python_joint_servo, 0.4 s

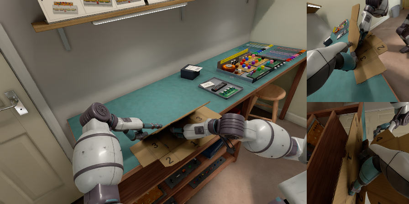R joints 39 13 -47 126 -18 -70 -27, 609 62 821, 72 -34 -61, 47 88 6, 119, tips 21 -14 152, 30 123 155, 6 130 155. L joints 61 47 -24 94 94 -91 -65, 675 308 854, 0 -7 -100, 1 100 -7, 0, tips 34 -100 110, 37 -180 117, 8 -45 85. Torso joints 423. Base. Camera 159 499 1431, 72 -42 -56, -57 -82 -11
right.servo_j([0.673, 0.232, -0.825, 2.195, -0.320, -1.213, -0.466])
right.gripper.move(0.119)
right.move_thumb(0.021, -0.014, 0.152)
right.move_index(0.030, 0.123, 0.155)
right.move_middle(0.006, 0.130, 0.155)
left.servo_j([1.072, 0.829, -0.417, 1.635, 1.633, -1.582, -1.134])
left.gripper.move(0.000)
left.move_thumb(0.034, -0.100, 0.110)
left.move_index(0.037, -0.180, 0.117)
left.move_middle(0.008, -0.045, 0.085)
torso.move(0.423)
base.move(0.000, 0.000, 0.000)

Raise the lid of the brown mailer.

right.servo_j([0.679, 0.230, -0.828, 2.186, -0.316, -1.237, -0.479])
right.gripper.move(0.105)
right.move_thumb(0.022, -0.013, 0.152)
right.move_index(0.033, 0.112, 0.158)
left.servo_j([1.281, 0.715, -0.514, 1.398, 1.534, -1.664, -1.190])
left.move_thumb(0.034, -0.100, 0.111)
left.move_index(0.039, -0.180, 0.116)
